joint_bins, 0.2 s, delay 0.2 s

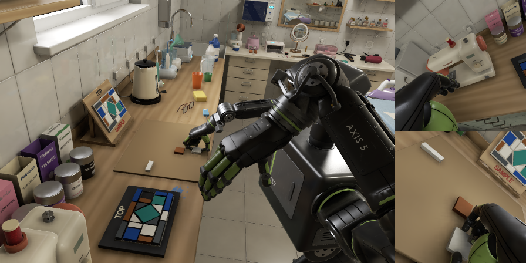R joints 96 135 -106 135 63 -50 26, 225 -490 13, 0 0 -100, 95 -32 0, 22, tips 17 21 106, 17 72 107, 6 44 74, -10 40 66, -22 39 60. L joints 144 51 -80 116 110 -105 69, 312 184 384, 0 0 -100, -100 0 0, 96, tips 15 12 123, 21 -106 124, 4 -106 125, -13 -107 122, -28 -104 102. Torso joints 389. Base. Camera 490 589 725, -21 -85 -48, -98 19 7

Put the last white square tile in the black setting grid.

128 128 128 128 128 128 128 17 128 130 128 128 127 128 128 128 127 128 127 127 128 127 127 128 128 128 128 128 128 128 255 128 128 128 128 128 128 128 128 128 128 128 128 128 128 128 128 128 128 128
